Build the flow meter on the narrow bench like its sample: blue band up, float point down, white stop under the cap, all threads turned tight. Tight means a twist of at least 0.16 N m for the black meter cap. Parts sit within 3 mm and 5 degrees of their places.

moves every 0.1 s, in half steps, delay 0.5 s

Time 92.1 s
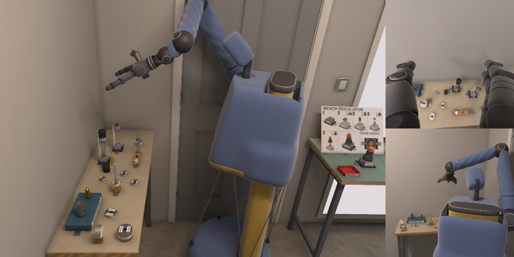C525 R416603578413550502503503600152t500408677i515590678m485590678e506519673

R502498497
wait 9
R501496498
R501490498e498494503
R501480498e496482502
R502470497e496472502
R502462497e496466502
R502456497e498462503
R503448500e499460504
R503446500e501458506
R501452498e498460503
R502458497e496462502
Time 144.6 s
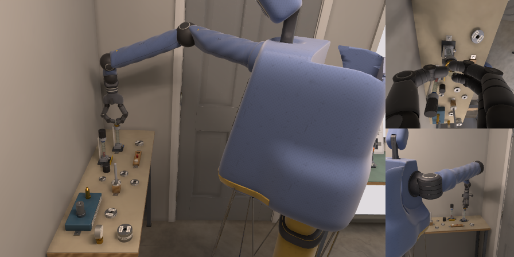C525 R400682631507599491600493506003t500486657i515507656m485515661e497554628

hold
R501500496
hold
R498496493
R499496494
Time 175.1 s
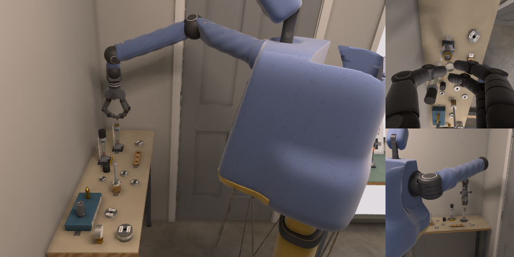C525 R401672629501600499600499505007t500483659i515517661m485507658e504546634

hold
R500498497
hold
R500502497
R501504498
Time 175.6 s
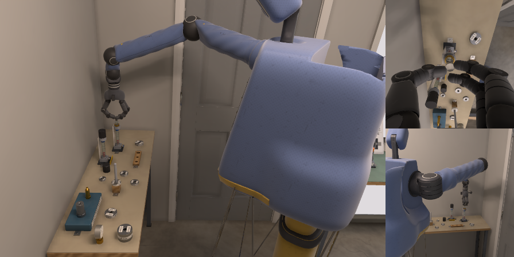C525 R401674630500600500600500505007t500483659i515517661m485507658e503547634

R502506497
R502506497
R501508496
R500506497
R500506497
R501506498
R502504497
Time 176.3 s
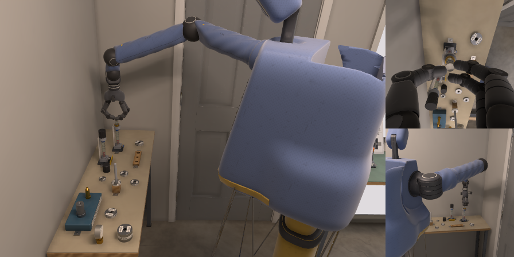C525 R401675630500600500600500505007t500483659i515517661m485507658e503548634

hold
hold
hold
Rt500502499i500497498
Rt500500499i500499500
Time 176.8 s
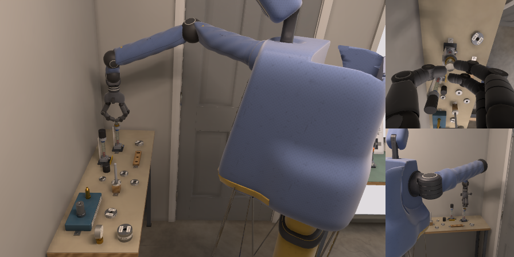C525 R401678630500600500600500505007t500483659i515517661m485507658e503550633

Rt500498500i500502500m500502500
Rt500497500i500503500m500503500
Rt500496500i500505500m500505500
Rt500492500i500508500m500514501
Rt500494500i500505499m500514501
Rm500511501
Rm500506501
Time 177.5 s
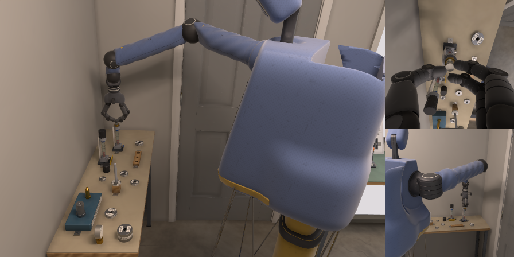C525 R401678630500600500600500505008t500482658i515517661m485507658e503550633

hold
hold
hold
R502486497
R501466496
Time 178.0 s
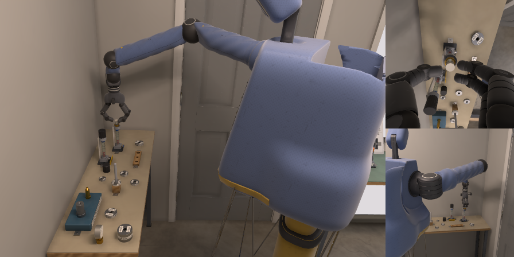C525 R401678630500600500600500505027t500474659i515524660m485523659e503550633

R502452481503496502500t500493500i500508500m500508500
R506452456509488504500t500491501i500509500m500509500
R509466436515480507500
R508484428520474510500t500497500
R507500425521472511500
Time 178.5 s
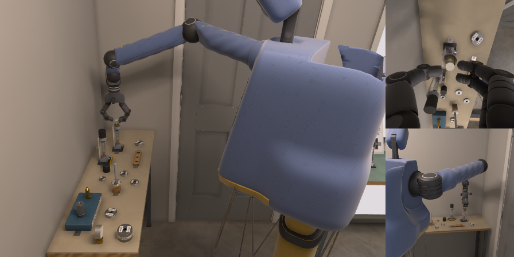C525 R401675630500600500600500505028t500474659i515524660m485524660e503549634

R509504426523472510500
R509502426523472510500e481476473
R509502426521472511500
R510500427520472510500
R510502424520472510500
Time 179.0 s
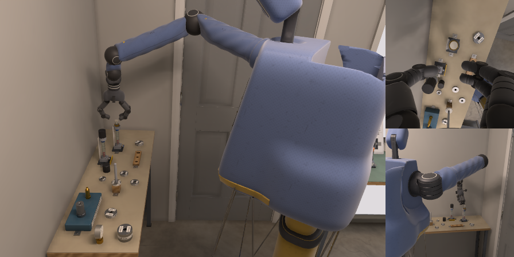C525 R402669615491599514597505524046t500465659i515533660m485533660e504539632

R509506426521472511500
R510510427521472511500
R509514429521472511500
R508522430521472511500
R510534434520474510500e459532458
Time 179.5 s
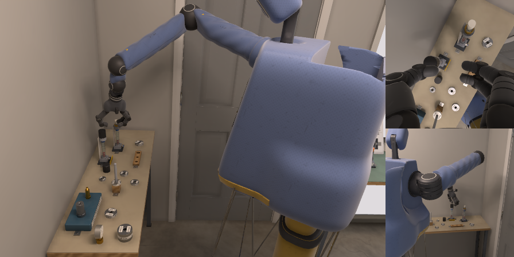C525 R403670597478593528588507547046t500465659i515533660m485533660e500534626

R510546437518476509500e464564475
R508562443512484507500e464576475
R505578454e463578469
R503578467502498501500e471572475
R501568478e489584501
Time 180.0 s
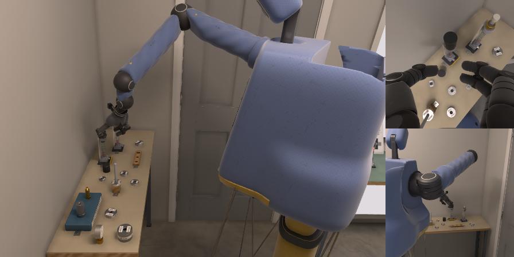C525 R405676578458583538570502571046t500465659i515533660m485533660e488535613

R502552491e503582520
R504536498e507556518
R503518500e503530510
R504506495
hold
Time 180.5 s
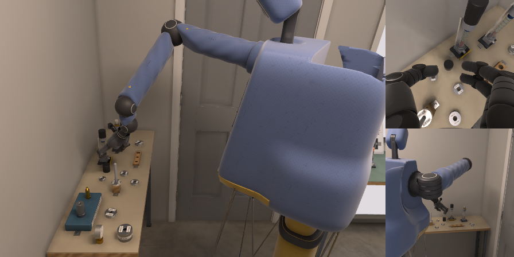C525 R406693567454579540565500576046t500465659i515533660m485533660e481550607

hold
R500498497
hold
hold
R500498500
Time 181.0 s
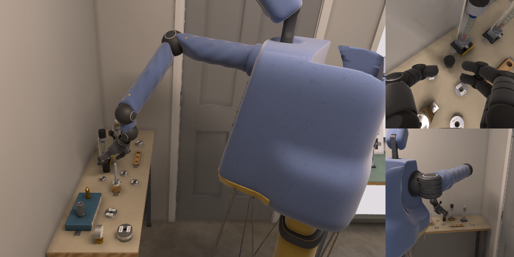C525 R406701567453579539565500576046t500465659i515533660m485533660e481562609

hold
hold
hold
R494510501
R490524507
R484538511
